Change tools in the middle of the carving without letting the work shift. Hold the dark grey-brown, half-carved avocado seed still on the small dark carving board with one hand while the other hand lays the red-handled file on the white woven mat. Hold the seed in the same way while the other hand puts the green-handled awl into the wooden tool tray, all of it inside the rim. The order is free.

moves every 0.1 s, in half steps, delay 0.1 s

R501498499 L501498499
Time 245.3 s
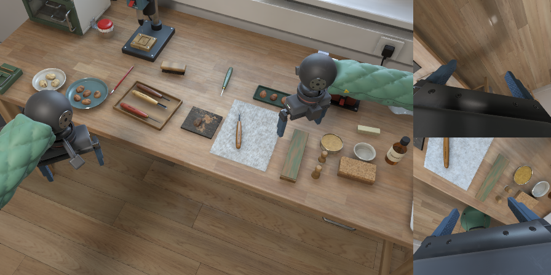C554 R570717422500600500593500538110e692677391 L426703378500600500407500462110e378664262

R501492499 L501492499
R500478497e492486506 L501478499e502484513
R500460497e492466506 L501460499e502466510
R500448497e492456506 L501446496e503456511
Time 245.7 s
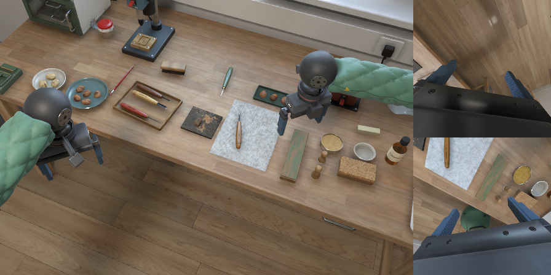C554 R570714422500600500593500538110e692676391 L426700378500600500407500462110e378663262

R503448497e492462506 L501448496e503462514
R501450499e490462507 L501450499e503460514
R500458500e492462506 L500460500e503460514
R500474500e492470506 L501472499e502468510
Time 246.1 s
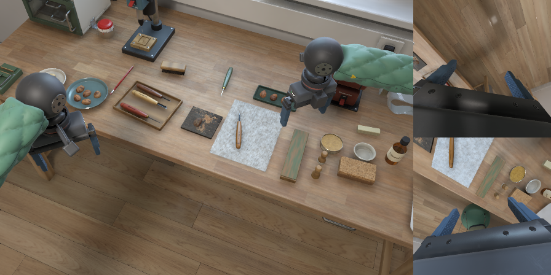C554 R570703422500600500593500538110e692664391 L426689378500600500407500462110e378651262

hold
hold
hold
hold
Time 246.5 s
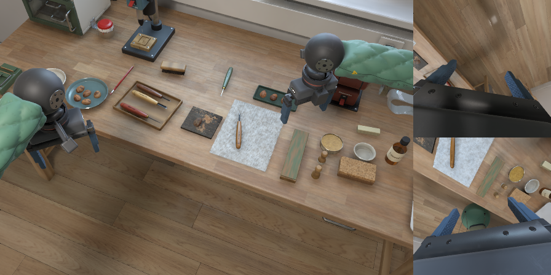C554 R570702422500600500593500538110e692662391 L426688378500600500407500462110e378649262

hold
R495486511500502500500 L511496494499494499500
R488474530500504500500 L525498491494488497500
R473462552500512500500 L539502488490480496500
R459458569501522501500 L549504486489472495500
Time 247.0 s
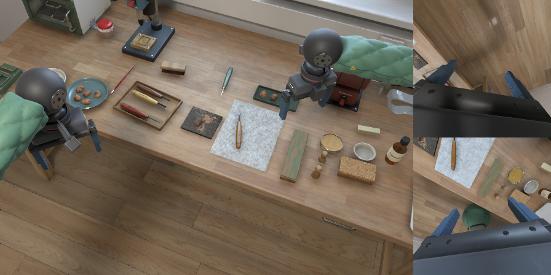C554 R568699426500600500593500536110e687661393 L429688377501600497410500457110e379649264

R446460571500530503500 L556506487488468492500
R443468565500536503500e423482534 L559506490487466490500
R442478555501538501500 L561506492486466489500
R442486547501540501485 L559506496487464488487e511502538
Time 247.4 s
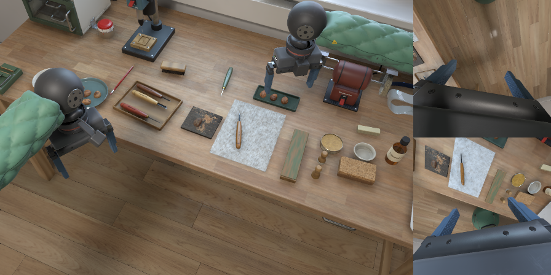C554 R559693439499600499599501517110e677658398 L439690375507599490420500440110e380649267

R441494538502540504500 L558508500490464488500e509504534
R443498534502540504471 L557510504490466488475e509506534
R441506530503538503500 L555512509491466486500
R443506528501538501477 L551510516491466486487
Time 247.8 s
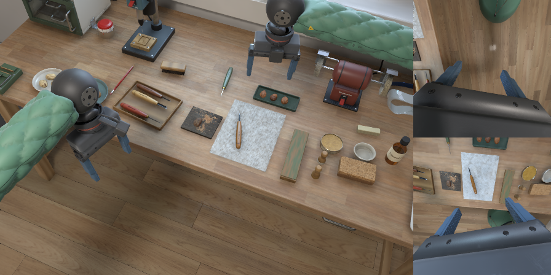C554 R545692449497600500599503485081e662656404 L453693375520597485441500420085e381649273

R441510524501538501500 L550512520493464485500
R444512521503538503486 L549514524494466486487
R442516517503538503500 L547516526495466485500
R441516518502540504485 L547516531495466485488e509518531
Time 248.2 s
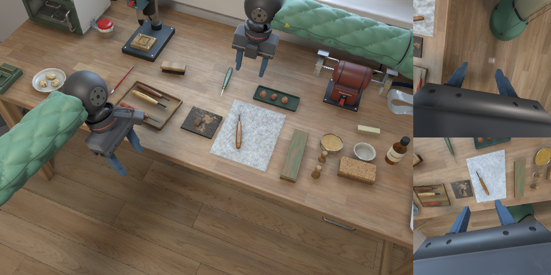C554 R534694454497600502592504461052e653656407 L462696379532594486460500408059e382652277

R441520516502538504500 L543516536497466483500e511518532
R438522516503538503486 L545520543497466483487e509524531
R441524516501538501500 L542522546500466483500e511526532
R439524514501540501500 L541522550500464483500
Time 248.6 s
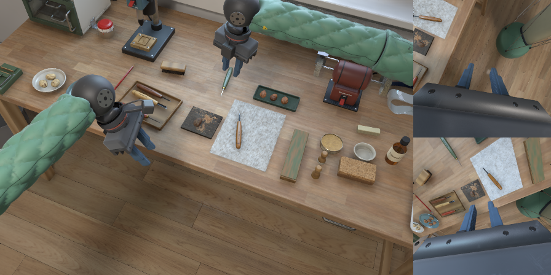C554 R519700459495600504575506434023e637658410 L472701389547588494487500401034e384656282

R441524513503538503500 L537524554501464484500
R441526510503538503500 L535526559501466484500
R438530510503538503500 L535528564504466484500
R438532510504538501500 L534530569505466483500
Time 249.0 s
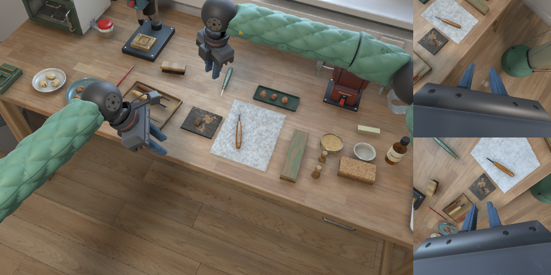C554 R508705462496600506556507418023e628659411 L479706399556582505510499400034e385660286

R437534509504538501500 L533534576507464484500
R437534509501540501500 L532538580507464484500e521534545
R437536509501540501500 L530542584507466484500e525532552
R437538509504538501500 L528546590508466486500
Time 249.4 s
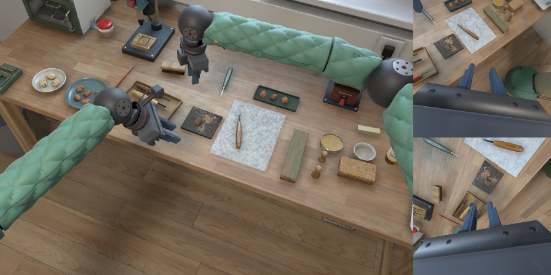C554 R494713464497600508531509405023e613662411 L485714415562575522534500406034e388666292

R436542506504538501500 L526550591510466487500
R434540506504538501500 L525552593511466488500
R432542504503538500500 L523558591510468490500
R432546504503538500500 L522562590510470490500e545540565
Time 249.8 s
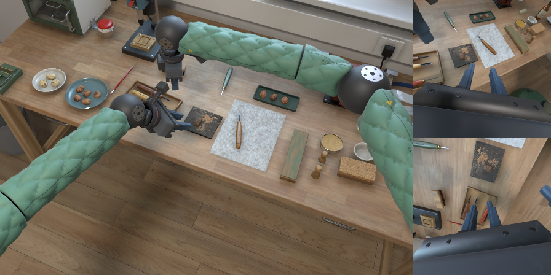C554 R480722466500599511503511401023e597666409 L490725434562567541556500417034e394672302

R431550506503538500500 L519566584510474493500e548538565
R431554506504538501500 L516570576508478494500
R428560503504538501500 L513570559507482496500
R431562503503536500500 L509564542506486497500
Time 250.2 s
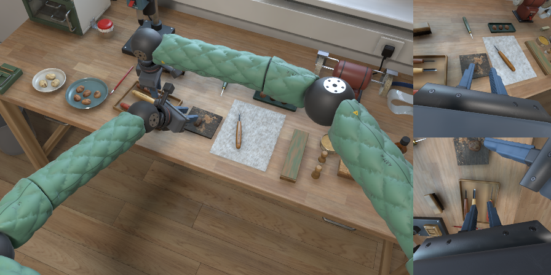C554 R462735468504599512471512405023e571673402 L495741454557559557571499430034e404680315

R439564500503532500500 L506548522
R455556501503524500500 L504536507501496501500
R476546499503514500500 L504514501
R491530497503506500500 L506502500
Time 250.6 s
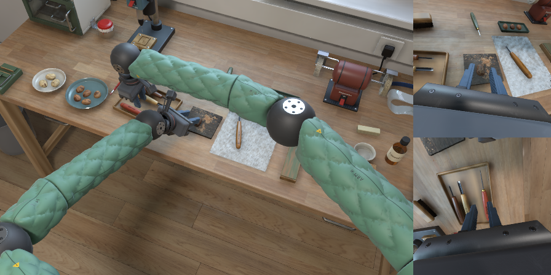C554 R450747469507599511453513413023e554679393 L495751458555557561575500434034e406683318

R504516498
L504496498
R504496496500500500500
R503496494
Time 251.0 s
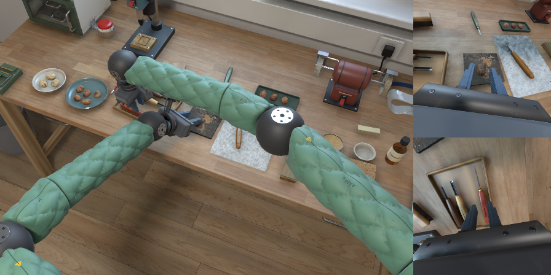C554 R449752470507599512451514414023e550681390 L496751459554557561575500434034e406683318

hold
R507496496
L504496498
L507502501
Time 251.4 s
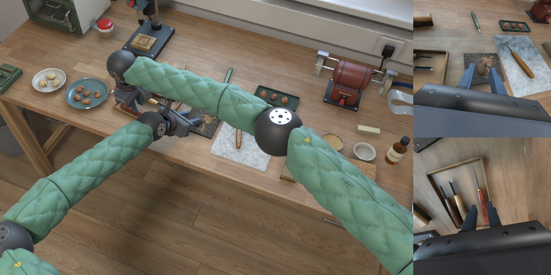C554 R449752470508599512451514414023e549681390 L495751458554557561575500434034e406683318

L513514507e519528515
L519524509
L519528512
L517526511
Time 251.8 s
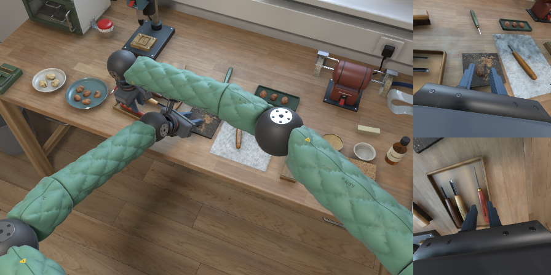C554 R449752470507599512451514414023e549681390 L497754460554557561575500434034e409684320

L513520510
L509510505500500500495
L507506501
L506502500
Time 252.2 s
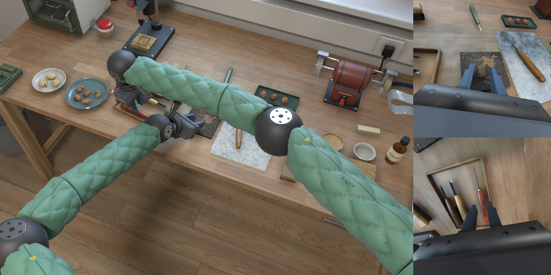C554 R449752470507599512451514414023e549681390 L499760462555557561575500434029e412689323

L504498501501498501500
hold
hold
L504496496500500500496
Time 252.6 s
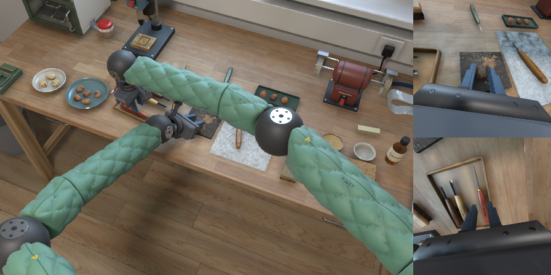C554 R449752470507599512451514414023e549681390 L500760463554557562575500434029e412688323

hold
L503498497500500500496
hold
hold
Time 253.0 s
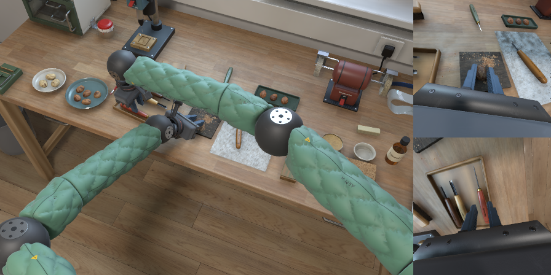C554 R449752470508599512451514414023e549681390 L500760463554557562575500434023e412689323

hold
hold
hold
R507504498
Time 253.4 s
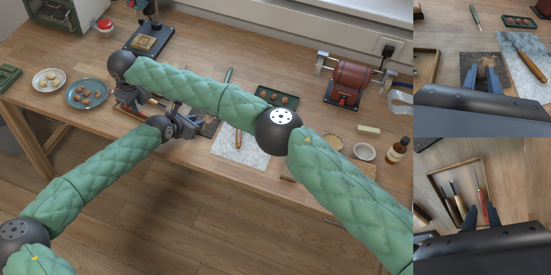C554 R449752470507599512451514414023e549681390 L500760463554557562575500434023e412689323

R507512498
R508518497
R508516497
R507510498
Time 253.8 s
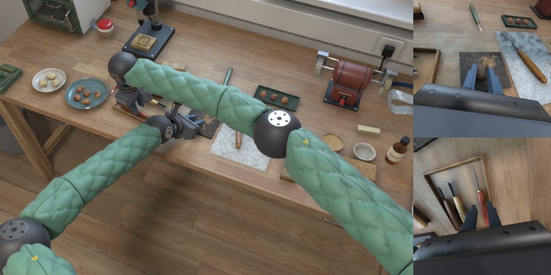C554 R449755470508599512451514414023e548683389 L500760463554557562575500434023e412689323

R507506498
R508504497
R510506498
R510506498
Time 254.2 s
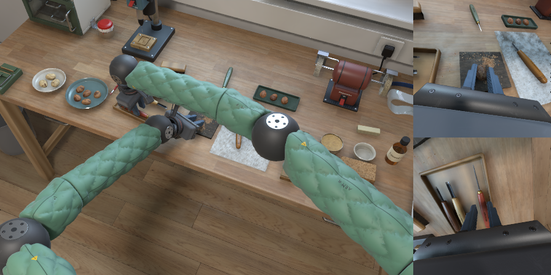C554 R449758471508599512451514414023e548684389 L500760463554557562575500434023e412689323

R510506498
R510504498
R510504498
R510506496
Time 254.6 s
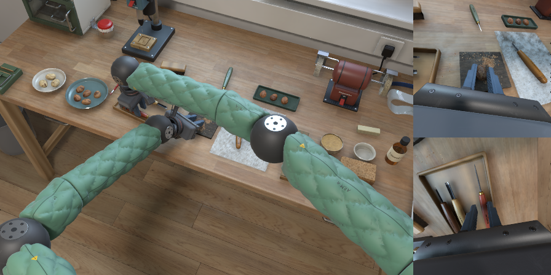C554 R450760472508599512451514414023e547686388 L500760463554557562575500434023e412689323

R508510494
hold
R507498493
R510494493
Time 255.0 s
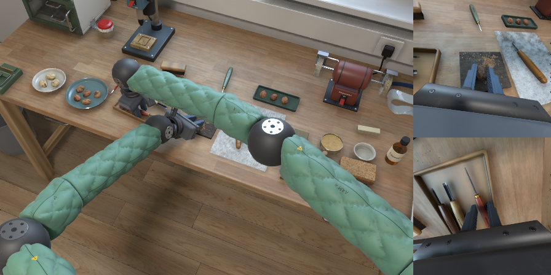C554 R450762472508599512451514414023e545687387 L500760463554557562575500434023e412689323

R508494491500500500477
R510494493
hold
hold
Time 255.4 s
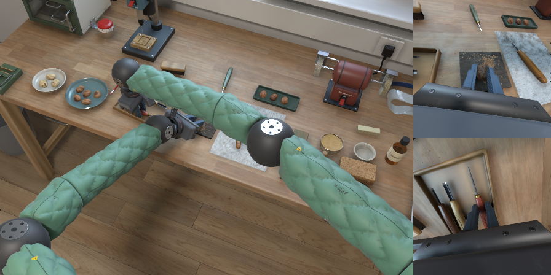C554 R450762472508599512451514414016e545687387 L500760463554557562575500434023e412689323

hold
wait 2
R507478490
R507460490501498501500
R514454500501486501500
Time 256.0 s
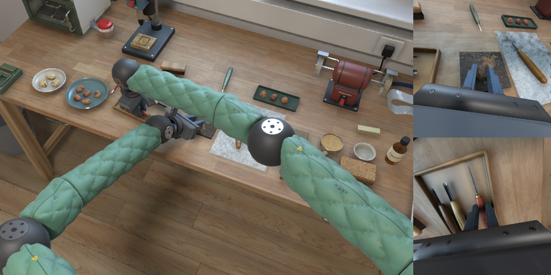C554 R450761472508599512451514414016e546686387 L500760463554557562575500434023e412689323

R523464511499472501500 L504498498
R536470526499466501500
R548472537499462501500
R563474547500462500500
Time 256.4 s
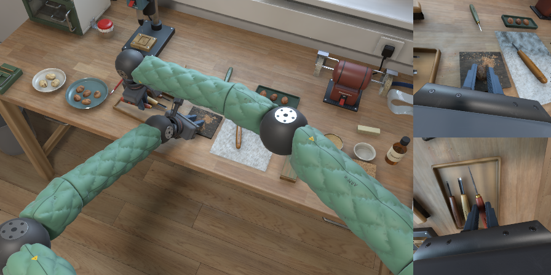C554 R455753476505599513469514406016e557682395 L500760463554557562575500434023e412689323

R573478551500462500500
R583480555500464500500
R589482555499464501500
R596484553500464500500
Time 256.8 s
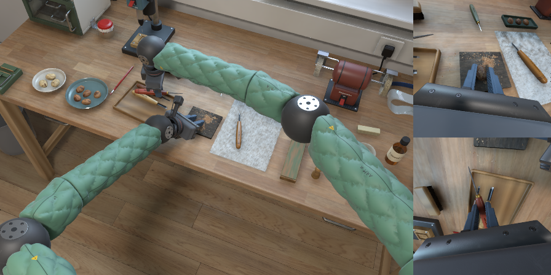C554 R468750486502599514493514401016e568680400 L500760463554557562575500434023e412689323

R602486547500462500500
R606486537500464500500
R607488527499464501500
R608490512499466501500
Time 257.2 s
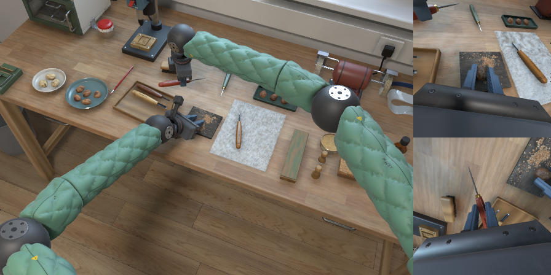C554 R489748496498599514519514403016e588679407 L500760463554557562575500434023e412689323

R609492499500466500500
R610494486500466500500
R607496472500468500500
R599498457499470501500
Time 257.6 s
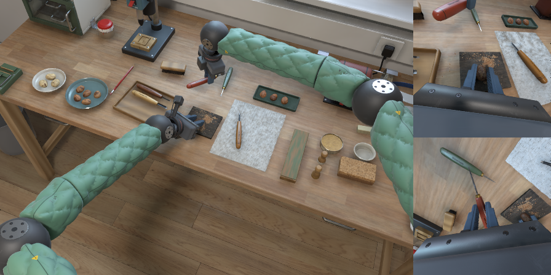C554 R514747496494599513546514412016e622678411 L500760463554557562575500434023e412689323

R595498444497472500500
R589500430499474499500
R580502422499476499500
R573504415499478499500
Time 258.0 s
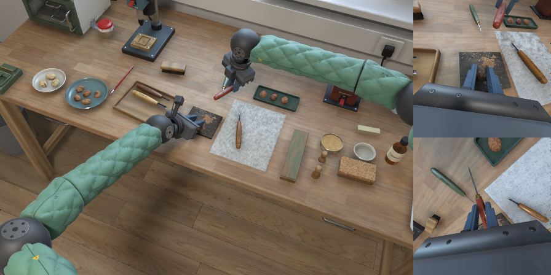C554 R531747486491599512561515422016e642678409 L500760463554557562575500434023e412689323

R566506411497480500500
R562508407497482500500 L500498497
R556510407500482500500e567504479
R546510414500486500500
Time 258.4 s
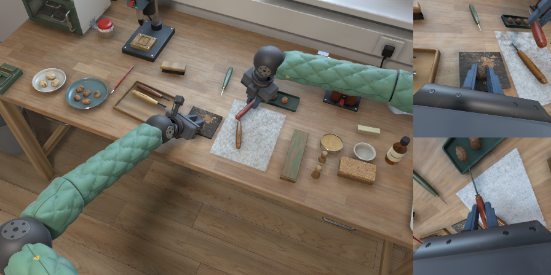C554 R546749468490599510572514432016e664679404 L500760463554557562575500434023e412690323

R535510428499490499500
R524512446499492499500
R513510466
R505506483
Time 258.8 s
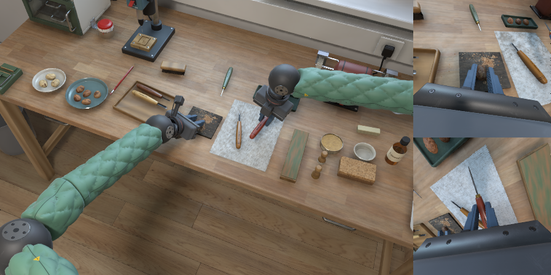C554 R554751453489599509578514439016e676679399 L500760463554557562575500434023e412690322

hold
R498498496
R498496496500498500500
hold
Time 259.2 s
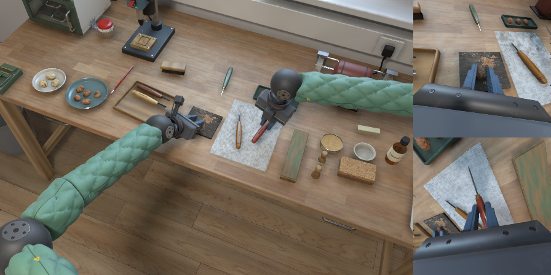C554 R555753451489599509578514439016e677679399 L500760463554557562575500434023e412690322

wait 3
R497494497
hold
R498494496
hold
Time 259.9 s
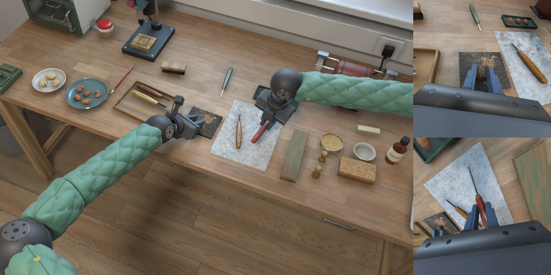C554 R555752451489599509579514440016e677679399 L500760463554557562575500434023e412690322

hold
hold
R497506500
R496516499
R494524500
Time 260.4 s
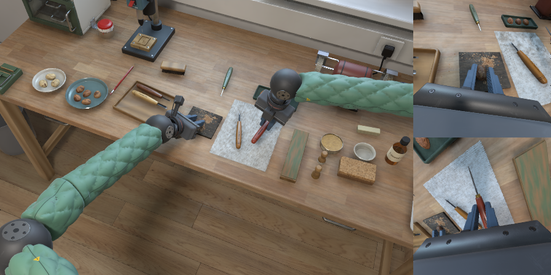C554 R554753451489599509579514440016e677680399 L500760463554557562575500434023e412690322

R496524502
R496524502
R497522500
R497518500
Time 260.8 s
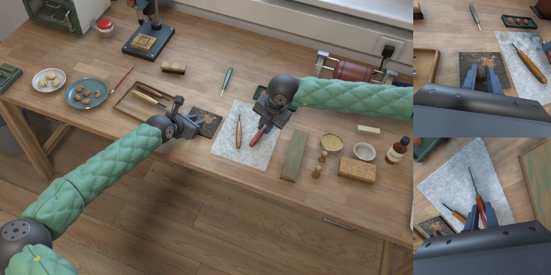C554 R553760451489599509579514440016e675683399 L500760463554557562575500434023e412690322

R499516499
R499510499
R499506499500500500515
hold
